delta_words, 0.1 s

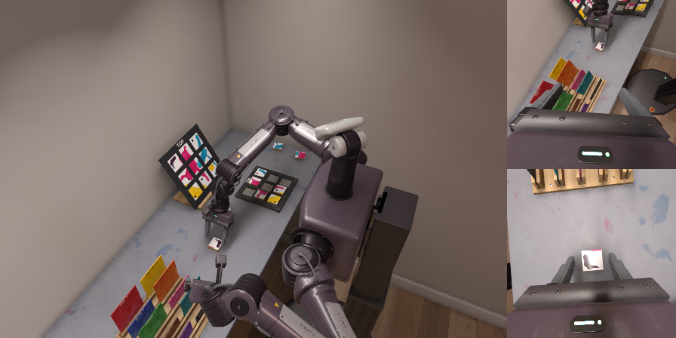R -175 1127 827, -19 91 -38, -89 0 46, 64. L -141 894 498, -23 73 64, 95 32 -2, 110. Base. Camera 1180, -2 68 73, 100 3 0

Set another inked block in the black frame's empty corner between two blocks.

R down 9 L right 0 tipaway 0 B500500500
